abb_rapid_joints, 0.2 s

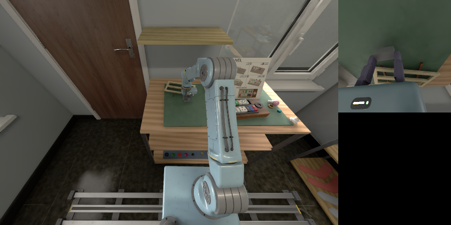R joints -4 45 6 85 -21 59 -12, 641 80 52, -1 0 -100, -13 99 0, 41. Torso joints 414. Base. Camera 17 186 636, 64 1 -77, 2 -100 0
MoveAbsJ [-4.2,45.4,5.9,84.8,-21.0,58.8,-11.8], vmax, fine, tool0;
g_MoveTo 41.0;
Set_torso [413.5];
Set_base [0.0,0.0,0.0];

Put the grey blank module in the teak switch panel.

MoveAbsJ [-2.2,42.7,4.8,84.7,-20.6,62.0,-11.5], vmax, fine, tool0;
g_MoveTo 31.8;
Set_base [0.0,-0.1,0.0];
